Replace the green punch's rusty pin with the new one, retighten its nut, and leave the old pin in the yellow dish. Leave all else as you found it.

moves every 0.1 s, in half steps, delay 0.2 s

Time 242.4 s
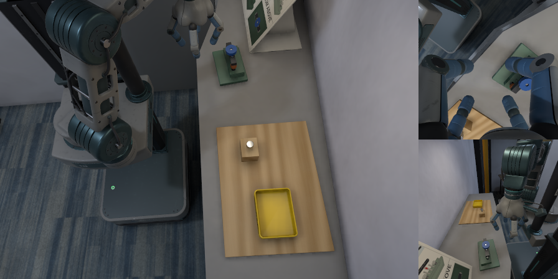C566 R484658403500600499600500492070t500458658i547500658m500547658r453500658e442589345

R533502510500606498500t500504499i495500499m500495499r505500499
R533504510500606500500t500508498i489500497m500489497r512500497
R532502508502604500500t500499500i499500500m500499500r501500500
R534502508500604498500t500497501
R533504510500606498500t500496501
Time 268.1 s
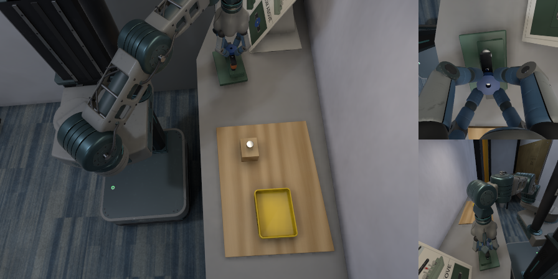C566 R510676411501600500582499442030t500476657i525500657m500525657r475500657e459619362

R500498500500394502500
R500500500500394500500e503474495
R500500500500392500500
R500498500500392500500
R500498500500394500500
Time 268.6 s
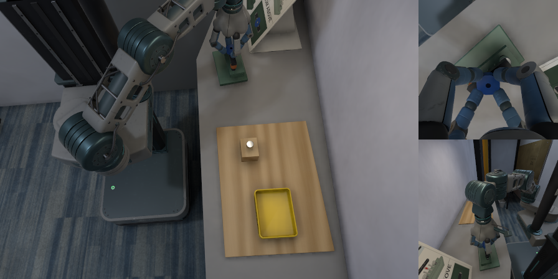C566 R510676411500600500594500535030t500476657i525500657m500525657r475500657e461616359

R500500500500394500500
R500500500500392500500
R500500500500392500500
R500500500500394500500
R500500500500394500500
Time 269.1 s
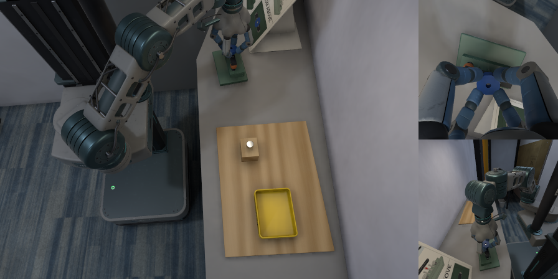C566 R510676411500600500522500598030t500476657i525500657m500525657r475500657e461612359

R500500500500392500500
R500500500500392500500
R500500500500392500500
R500500500500392500500
R500500500500392500500
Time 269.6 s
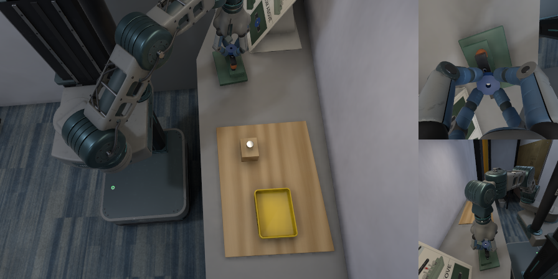C566 R510676411500600500431500573030t500476657i525500657m500525657r475500657e461612359

R500500500500392500500
R500500500500392500500
R500500500500394500500
R500500500500394500500
R500500500502410500500
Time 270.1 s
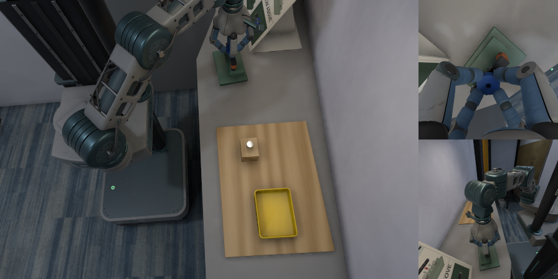C566 R510676412500600500401499483030t500476657i525500657m500525657r475500657e461612359

R500500502502440500500
R500500500500464500500
R500500500500472500500
R498500500500474498500
R500500500500484498500
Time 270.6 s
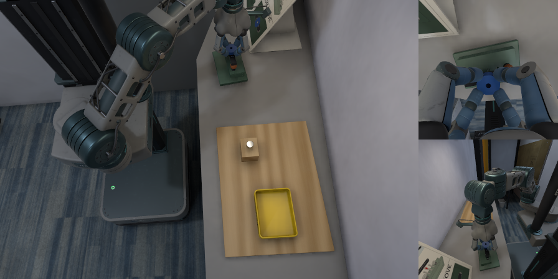C566 R510676412499600500429499430030t500476657i525500657m500525657r475500657e461612359

hold
Rt500511496i482499491r518499491
R500500500
hold
Rt500506498i490499496m500490496r510499496
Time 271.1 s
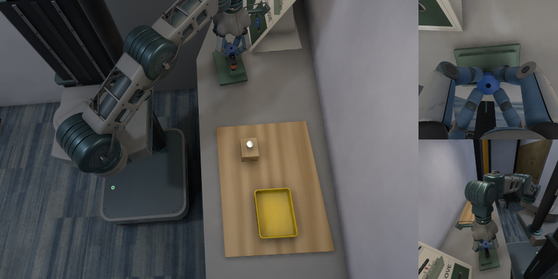C566 R510676412500600500436500423030t500476657i525500657m500525657r475500657e462621359

R500500500500502500500t500501500i499500500m500499500r501500500
R500500500500510500500t500498500i502500500m500502500r498500500
R500502500500524500500t500496500i504500500m500504500r496500500
R500502500500548500500t500493499i507500499m500506499r493500499e506500497
R500500498500580500500t500493500i507500500m500507500r493500500
R500500498500604500500t500496500i504500500m500504500r496500500
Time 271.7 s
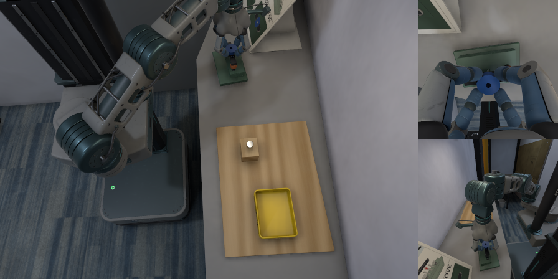C566 R510676412500600500430500429036t500473657i527500658m500528657r473500658e462620359

R498500500500612500500
R498498500500612500500
R500498500500612500500
R500500500500612500500
R498502500500612500500
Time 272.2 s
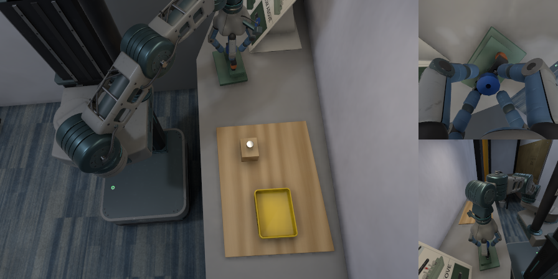C566 R510676411500600500400500510047t500467657i533500657m500533657r467500657e461620360

R498502500498612500500
R500500500498612500500e504486489
R500500500498610500500
R499498496500616500500
R498498502500616500500
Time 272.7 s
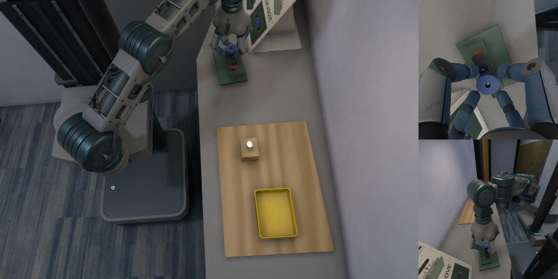C566 R510676412500600500456500590047t500467657i533500657m500533657r467500657e460620362

R500500502500612500500e504498489
R500500500500612500500
R499498494500616500500
R498500500500614500500
R499500504500612500500e502504491
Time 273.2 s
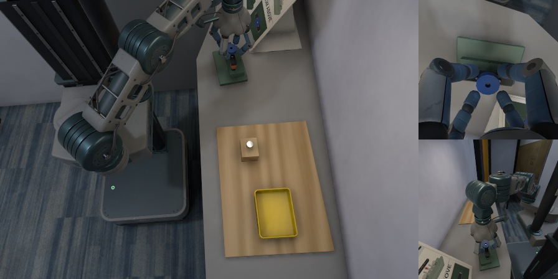C566 R510676411500600500555500584047t500467657i533500657m500533657r467500657e460619361

R500500500500612500500
R501498494500616500500
R500498500500614500500
R500500502500612498500
R500500500500612498500e498496490
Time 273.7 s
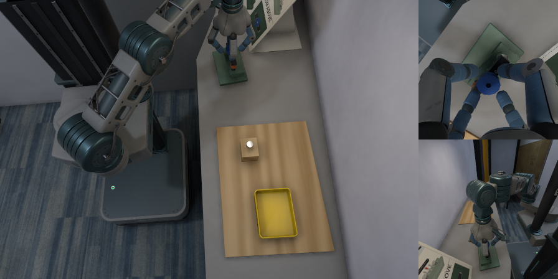C566 R510676411500600500600500495047t500467657i533500657m500533657r467500657e460620362

R498500500500612500500
R499498496500614500500e508488478
R500498500500614500500
R500498498500608500500
R498498500502586500500
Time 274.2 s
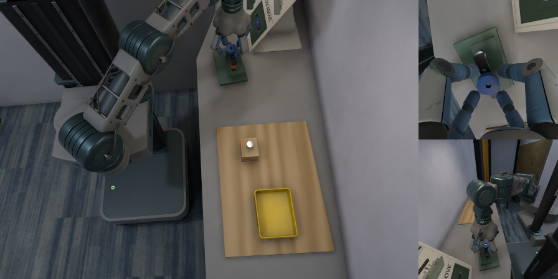C566 R510676412500600499549500413047t500467657i533500657m500533657r467500657e460619362

R498500500500556500500
R500502498500526500500
Re508462476
Re508462476
Re508460476
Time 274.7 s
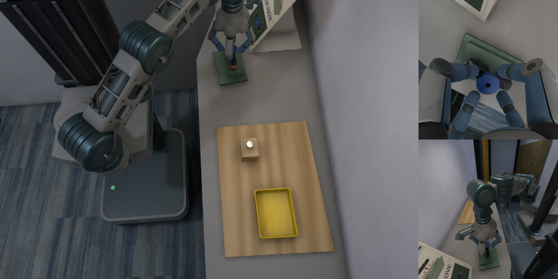C566 R510676411500600500484500401047t500467657i533500657m500533657r467500657e460620362

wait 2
Rt500504500i496500500m500496500r504500500
Ri495500500
Rt500504500m500496500r505500500
Rt500504500i495500500m500496500r505500500
Rt500504500i495500500m500496500r505500500
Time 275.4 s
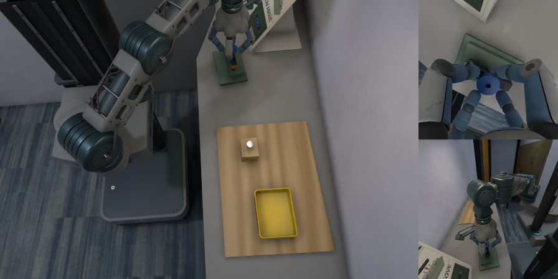C566 R510676411500600500485500401042t500470657i530500657m500531657r470500657e460620362

Rt500504500i495500500m500496500r505500500
Rt500501500i499500500m500499500r501500500
Rt500504498i492500496m500493497r508500496
R500500500t500509496i485500493m500486494r515500493
Rt500512495i481500491m500482492r519500491
R500498500500498500500t500511495
R500498500500480500500
R500498500500456500500
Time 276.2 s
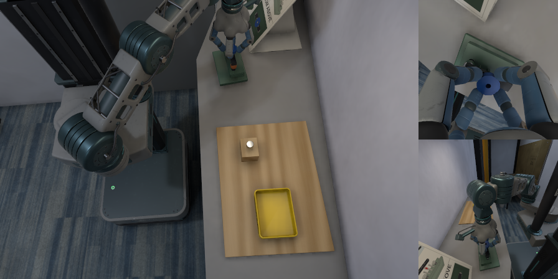C566 R510676412500600500485500401033t500474657i526500657m500526657r474500657e460620363

R500498500500428500500
R500498500500406500500
R500498498500394500500
R500498500500392500500
R500498500500392500500
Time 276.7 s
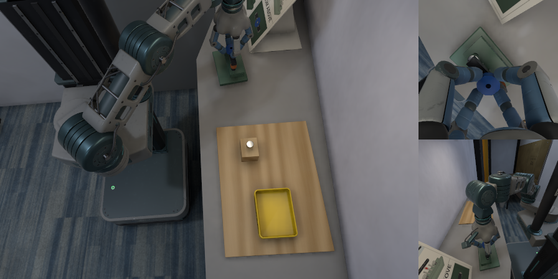C566 R510676412500600499533500406032t500474657i526500657m500526657r474500657e460619361

R500498500500392500500
R500498500502394500500
R500498500502394502500
R500498500500392500500
R500498500500392500500e494496501
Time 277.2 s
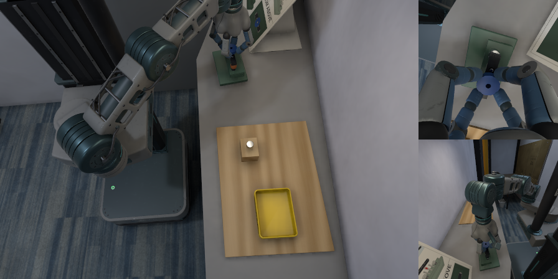C566 R510676412500600500597500476032t500474657i526500657m500526657r474500657e463621359

R500498500500394502500
R500498500500394500500
R500498500500392500500e491502504
R500498500500394500500
R500498500500392500500
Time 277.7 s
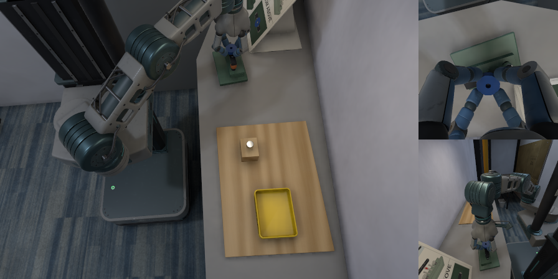C566 R510676412500600500574500567032t500474657i526500657m500526657r474500657e464620358

R500498500500392500500
R500498500500392500500
R500498500500392500500
R500498500500394500500
R500498500500394500500e496496499
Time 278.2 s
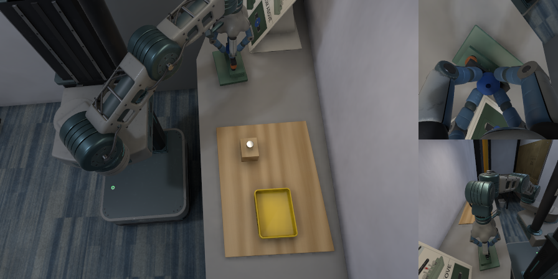C566 R510676412500600500485500599032t500474657i526500657m500526657r474500657e466620358

R500498500500394500500
R500496500500394500500
R500496500500392500500
R500496500500392500500e444432507
R500494500500394500500
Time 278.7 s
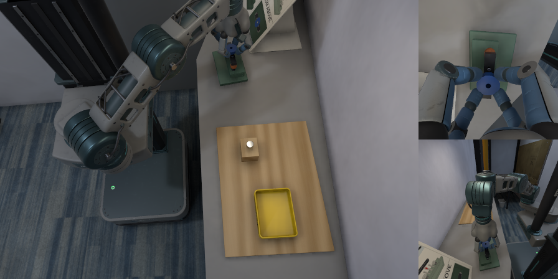C566 R510676412500600500409500542032t500474657i526500657m500526657r475500657e468620358

R500494498501378496500
R499492494500376492500
R499492494499400494500
R499496496500450498500
R500500498
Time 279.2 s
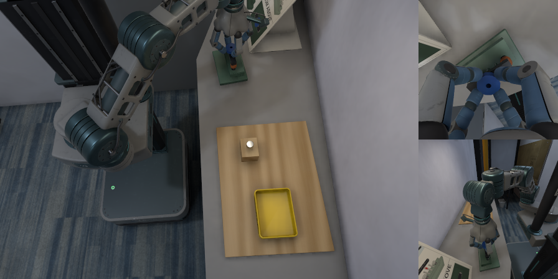C566 R510676412499600500410499455032t500474656i526500657m500526657r475500657e462611359

R501500496
hold
hold
R501482496
R502466491500506500500
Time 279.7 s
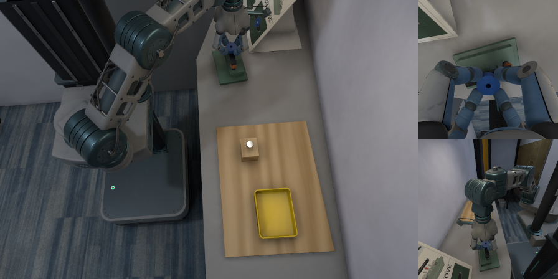C566 R510675412500600500423500437032t500474656i526500657m500526657r475500657e461611359

R513466473500528500500e500474490
R522480455500552500500
R534494434500578500500
R541502419500594500500
R544506414498602500500e506502458
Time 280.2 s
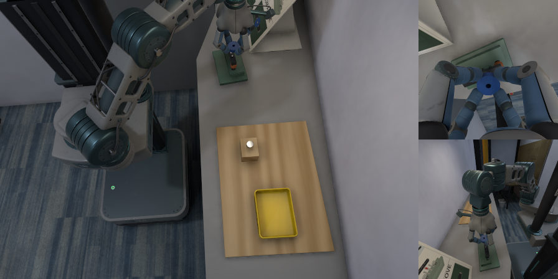C566 R513670407500600500412500453032t500474656i526500657m500526657r475500657e461607356

R544510412498604500500e511508461
R542522414500600500500
R539538421500590500500
R530562445500564500500
R517580470500538500500
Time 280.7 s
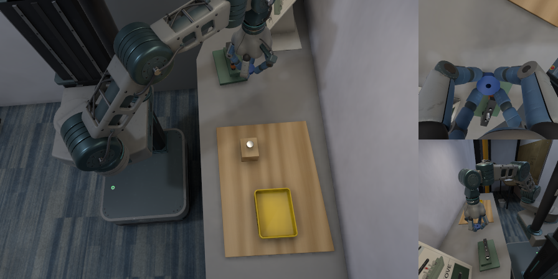C566 R525673382500600500412500547032t500474656i526500657m500526657r475500657e464608343

R506582487500516498500t500510496i481499491m501483491r517499492
R499570496
R498548500
R500532500500500500500
R500522498
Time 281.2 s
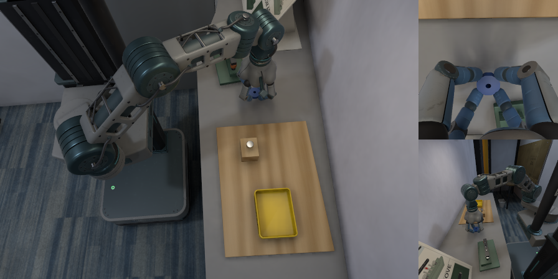C566 R528692376500600500426500568032t500474656i526500657m500526656r475500657e466613342

R500518498
hold
R498502500
hold
hold
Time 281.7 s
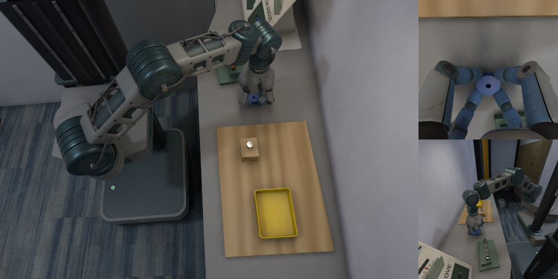C566 R528697376500600500426500568032t500474657i526500657m500526656r475500657e467615342

Ri482499491m501483492r517499492
Rt500505498i490499496m501491496r509499496
Rt500500501i500500501m500500499r501500500
R500498500t500498500i502500500m500502500r498500500
Rt500496500i504500500m500504500r496500500
Rt500494499i507500499m500506500r492500499
Rt500494500m500506501r493500500
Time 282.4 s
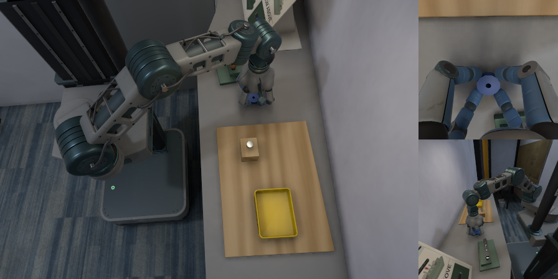C566 R528697376500600500426500568036t500473657i528500658m500528657r473500657e467615342

Ri504500500
hold
R500498500
R500496500
R500486500
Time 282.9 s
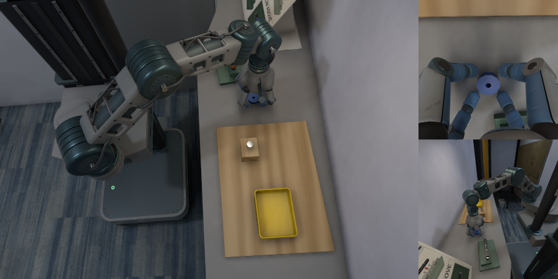C566 R528697376500600500426500568049t500466657i534500657m500534657r465500657e467615342

R500470500
R500442500
R500414500
R493400514500516500500e491472504
R481402538500544500500e489476516
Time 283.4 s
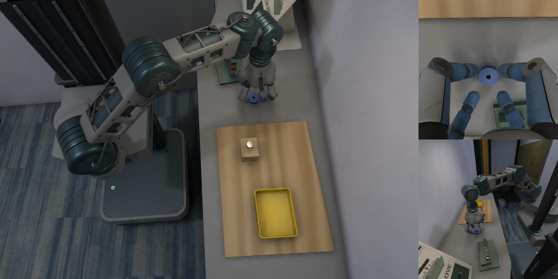C566 R528688376500600500426500568049t500466657i534500657m500534657r465500657e466612342

R467428561498570500500e488484533
R459464581498590502500e490490541
R454496588500600502500e492500542
R456506588500602500500e488510543
R457504582500596500500e492508542
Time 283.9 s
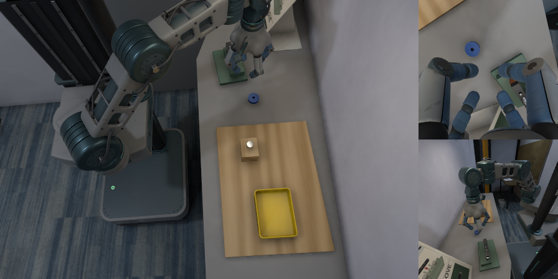C566 R521670390500600500473500596049t500466657i534500657m500534657r465500657e463606347

R461506571500584500500e495500538
R472510556500566502500
R481504540502550500500
R485500525502532500500
R491500514500518500500
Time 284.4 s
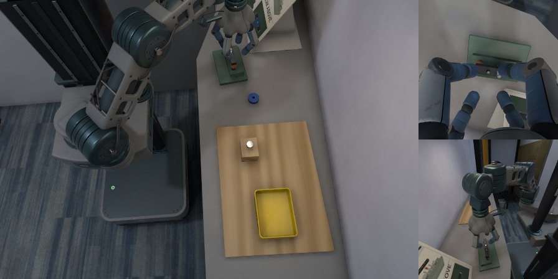C566 R512672409500600499546501589049t500466657i534500657m500534657r465500657e461608357

R497500507500508500500
hold
hold
R500500500
hold
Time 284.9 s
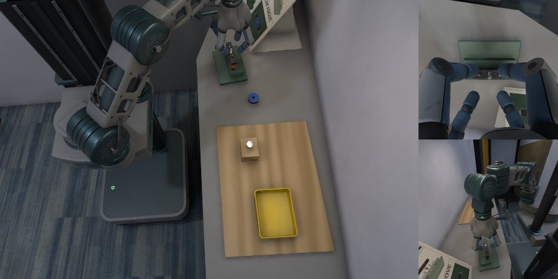C566 R510672411500600500557500582049t500466657i534500657m500534657r465500657e460608359

R500502500
R498512500
R498526500
R500534500
R500536500
R500530500
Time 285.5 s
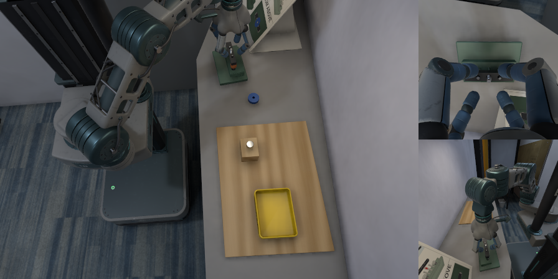C566 R510675412500600500557500582049t500466657i534500657m500534657r465500657e460608359

R500520500
hold
hold
hold
Rt500504500i495500500m500495500r505500500
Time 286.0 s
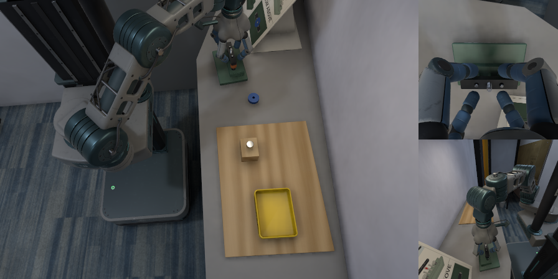C566 R510681412500600500557500582049t500466657i534500657m500534657r465500657e461610359

R500500498
Ri495500500m500495500
Rt500504500i495500500m500495500r505500500
Ri495500500m500495500r505500500
Rt500504500i495500500m500495500r505500500
Rt500504500i495500500m500495500r505500500
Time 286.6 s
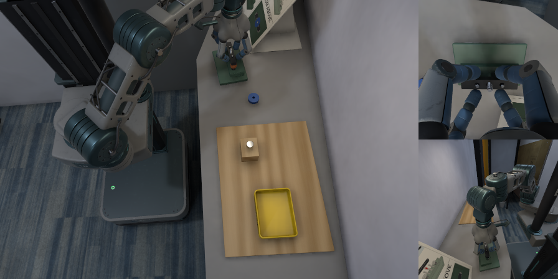C566 R510681411500600500557500582037t500471657i528500657m500528658r471500657e460610359

Rt500504500i495500500m500495500r505500500
Rt500504501i500500499m500500499r505500500
Rt500501499i496500498m500495498r504500498
Rt500504497i489500495m500489495r509500495
Rt500508496i484500493m500484493r514500493
R500496500t500509496i484500493m500485493r514500493
R500480500r513500494
R500462500t500507497
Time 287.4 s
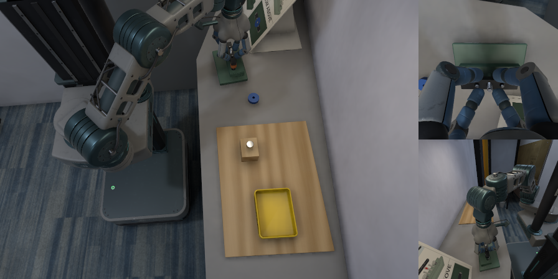C566 R510681411500600500557500582027t500476656i523500657m500522657r478500657e461610359

R500450498
R498450490
R494466460
R492484426
R489498392
